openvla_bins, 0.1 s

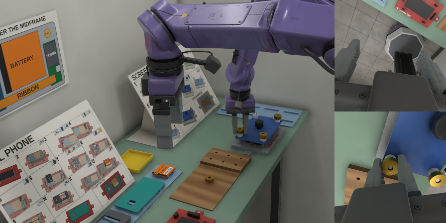R 252 62 1537, 7 90 43, 100 -6 -5, 25. L 7 35 878, 7 90 43, 21 -43 88, 94. Base. Camera 803, -7 -90 -43

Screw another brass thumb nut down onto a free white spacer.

128 128 128 131 164 145 0 128 128 128 128 128 128 255 128 128 128
